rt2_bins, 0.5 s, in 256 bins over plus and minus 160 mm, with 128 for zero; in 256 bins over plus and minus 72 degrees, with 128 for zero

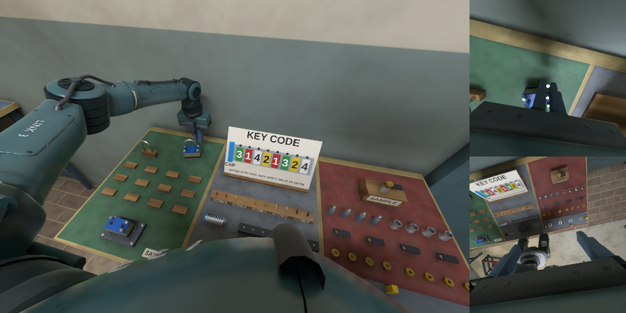R 337 -245 1371, 0 0 -100, 0 -100 0, 110. L 602 291 909, 1 0 -100, -1 -100 0, 8. Base. Head 14 48. Camera 106 19 1409, 65 16 -74, 24 -97 0

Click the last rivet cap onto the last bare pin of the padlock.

0 128 128 128 128 128 128 0 71 146 176 128 128 128 254 128 128 128 128 128
